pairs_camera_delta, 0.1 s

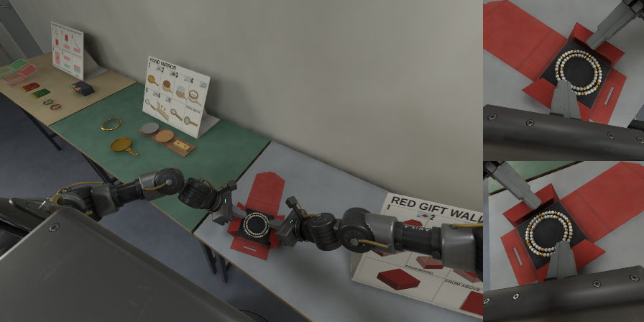R 107 214 721, -52 16 84, 64 -57 51, 0. L 3 188 744, 68 45 58, 7 74 -67, 0. Base. Camera 726, 0 -67 -75

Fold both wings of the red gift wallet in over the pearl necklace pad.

R: position x=-2 y=-13 z=-12 rotation rx=+0.0 ry=+0.1 rz=+0.0 | L: position x=+3 y=-11 z=-13 rotation rx=+0.0 ry=+0.0 rz=+0.1 | base forward=+0 left=+0 turn_left=+0.0
